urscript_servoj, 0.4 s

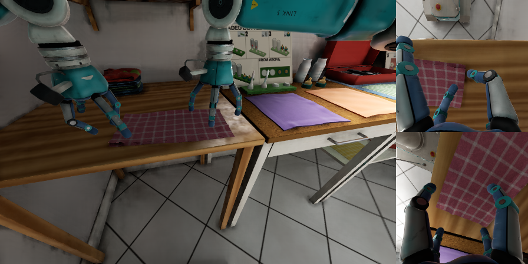R joints 67 34 -60 90 -108 94 -94, 483 -129 821, 0 0 -100, 93 -38 0, 119, tips 0 -67 124, 65 0 124, 0 65 124, -64 0 124. L joints 64 39 -59 98 72 -95 23, 459 150 823, 0 0 -100, -73 69 0, 29, tips 0 21 123, 96 0 108, 0 -21 123, -96 0 109. Torso joints 392. Base. Head -11 37. Camera 163 -17 997, 78 -16 -61, -20 -98 0
servoj([1.1652, 0.6007, -1.0556, 1.5653, -1.8852, 1.6373, -1.6376]) # right
rq_move(15) # right
set_thumb([0.000, -0.067, 0.124]) # right
set_index([0.065, 0.000, 0.124]) # right
set_middle([0.000, 0.065, 0.124]) # right
set_ring([-0.064, 0.000, 0.124]) # right
servoj([1.1094, 0.6812, -1.0325, 1.7148, 1.2499, -1.6580, 0.4090]) # left
rq_move(197) # left
set_thumb([0.000, 0.021, 0.123]) # left
set_index([0.096, 0.000, 0.108]) # left
set_middle([0.000, -0.021, 0.123]) # left
set_ring([-0.096, 0.000, 0.109]) # left
set_torso([0.392])
set_base([0.000, 0.000, 0.0000])
set_head([-0.1998, 0.6489])

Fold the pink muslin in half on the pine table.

servoj([1.1876, 0.5151, -1.0436, 1.4792, -1.9070, 1.6532, -1.3497]) # right
rq_move(22) # right
set_thumb([0.000, -0.065, 0.124]) # right
set_index([0.064, 0.000, 0.124]) # right
set_middle([0.000, 0.063, 0.124]) # right
set_ring([-0.061, 0.000, 0.124]) # right
rq_move(196) # left
set_middle([0.000, -0.020, 0.123]) # left
